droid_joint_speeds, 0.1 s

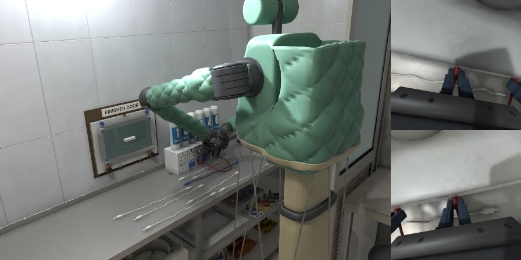R joints 68 49 -111 104 -146 50 -103, 717 -260 48, 41 3 -91, 9 -100 0, 12. L joints 78 7 -125 91 -134 60 -67, 705 -120 46, 40 2 -91, 7 -100 1, 12. Torso joints 925. Base. Camera -763 1079 880, 75 -59 -31, -63 -78 -4

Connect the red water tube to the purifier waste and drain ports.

[0.00, 0.01, 0.00, 0.01, -0.01, 0.00, 0.01, 1.00, 0.00, 0.00, 0.00, 0.01, -0.01, 0.01, 0.01, 1.00, 0.000, 0.000, 0.000, 0.00]
